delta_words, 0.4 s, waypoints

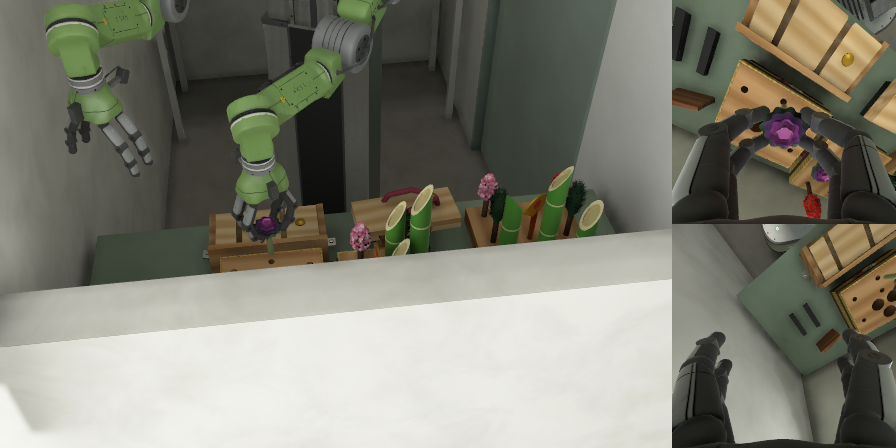R -444 884 1094, 0 100 0, 88 0 -48, 126, tips 18 -74 147, 18 74 147, -18 74 147, -18 -74 147. L -162 1030 1044, 0 100 0, 81 0 58, 32, tips 18 24 146, 18 -23 146, -18 -25 146, -18 24 146. Base. Camera 1188, -2 70 71, 100 3 0

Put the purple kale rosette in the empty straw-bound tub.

R right 1 tipaway 0 L left 1 down 18 away 1 tipaway 0 close 15t500493497i501510497m501512496r501489497 B500500500
